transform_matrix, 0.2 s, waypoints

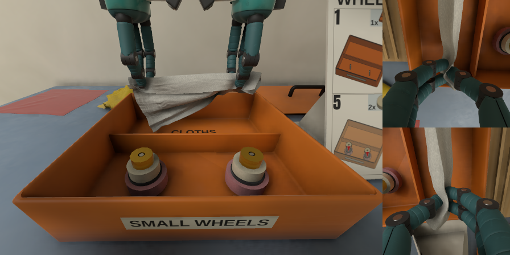R 479 -92 136, 4 0 -100, 100 -4 4, 0, tips 0 -12 146, 12 5 147, -12 6 147. L 481 94 136, 2 0 -100, -100 3 -2, 0, tips 0 9 147, 12 -5 148, -12 -5 147. Base. Head 0 32. Camera 198 0 199, 85 0 -53, 0 -100 0
right matrix: 0.036 0.999 0.037 0.479 0.999 -0.036 -0.003 -0.092 -0.001 0.038 -0.999 0.136; gripper: 0.000; thumb: 0.000 -0.012 0.146; index: 0.012 0.005 0.147; middle: -0.012 0.006 0.147
left matrix: -0.028 -0.999 0.019 0.481 -1.000 0.028 0.004 0.094 -0.004 -0.019 -1.000 0.136; gripper: 0.000; thumb: 0.000 0.009 0.147; index: 0.012 -0.005 0.148; middle: -0.012 -0.005 0.147
base: 0.000 0.000 0.000
head: -0.001 0.560

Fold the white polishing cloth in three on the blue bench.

right matrix: 0.037 0.999 0.036 0.479 0.999 -0.037 -0.004 -0.092 -0.003 0.036 -0.999 0.147; thumb: 0.000 -0.001 0.141; index: 0.012 -0.004 0.143; middle: -0.012 -0.002 0.143
left matrix: -0.028 -0.999 0.018 0.481 -1.000 0.028 0.004 0.094 -0.004 -0.018 -1.000 0.147; thumb: 0.000 -0.004 0.141; index: 0.012 0.006 0.143; middle: -0.012 0.004 0.143
head: 0.001 0.560
